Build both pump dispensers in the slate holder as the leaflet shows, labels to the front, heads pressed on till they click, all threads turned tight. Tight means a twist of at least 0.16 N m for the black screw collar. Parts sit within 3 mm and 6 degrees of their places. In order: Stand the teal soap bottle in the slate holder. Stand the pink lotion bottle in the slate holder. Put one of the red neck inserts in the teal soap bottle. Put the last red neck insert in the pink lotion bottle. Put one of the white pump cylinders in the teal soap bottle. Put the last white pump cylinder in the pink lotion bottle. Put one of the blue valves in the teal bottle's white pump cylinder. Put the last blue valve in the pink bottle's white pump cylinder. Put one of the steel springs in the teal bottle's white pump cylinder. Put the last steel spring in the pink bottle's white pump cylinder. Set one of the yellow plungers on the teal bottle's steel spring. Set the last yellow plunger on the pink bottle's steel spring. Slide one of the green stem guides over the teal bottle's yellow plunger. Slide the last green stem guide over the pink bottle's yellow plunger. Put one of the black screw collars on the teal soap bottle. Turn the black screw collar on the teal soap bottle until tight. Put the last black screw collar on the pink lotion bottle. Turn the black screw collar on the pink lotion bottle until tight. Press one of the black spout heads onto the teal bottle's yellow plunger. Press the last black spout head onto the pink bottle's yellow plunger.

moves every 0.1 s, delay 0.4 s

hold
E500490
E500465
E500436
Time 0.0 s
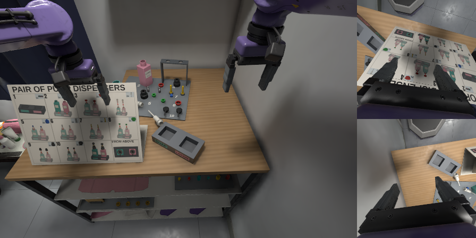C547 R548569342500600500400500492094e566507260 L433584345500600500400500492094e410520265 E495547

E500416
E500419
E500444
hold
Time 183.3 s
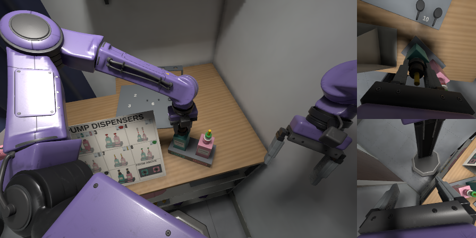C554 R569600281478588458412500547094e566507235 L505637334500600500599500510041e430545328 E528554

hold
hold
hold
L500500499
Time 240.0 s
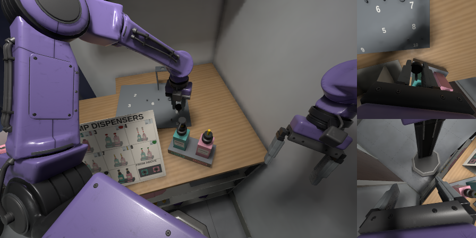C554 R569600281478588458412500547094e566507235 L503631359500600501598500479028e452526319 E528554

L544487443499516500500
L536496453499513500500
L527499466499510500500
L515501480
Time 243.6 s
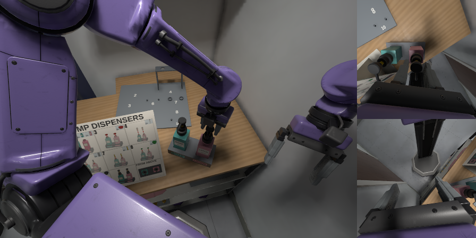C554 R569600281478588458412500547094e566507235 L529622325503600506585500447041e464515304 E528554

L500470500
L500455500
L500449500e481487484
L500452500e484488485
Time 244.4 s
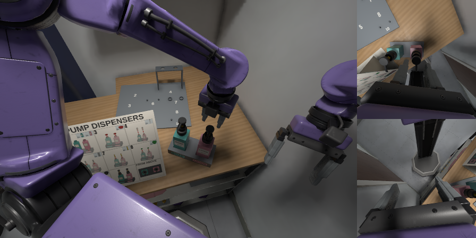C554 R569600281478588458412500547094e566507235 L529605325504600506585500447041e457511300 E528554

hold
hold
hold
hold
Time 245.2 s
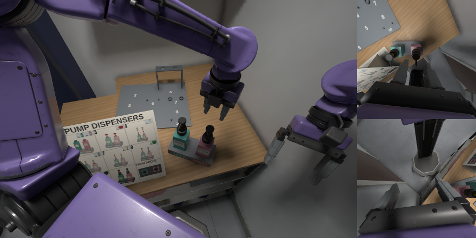C554 R569600281478588458412500547094e566507235 L530599325503600506585500447041e455510298 E528554

hold
hold
hold
hold
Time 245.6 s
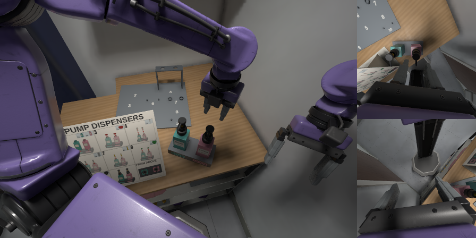C554 R569600281478588458412500547094e566507235 L530599325503600506585500447041e455510298 E528554

done
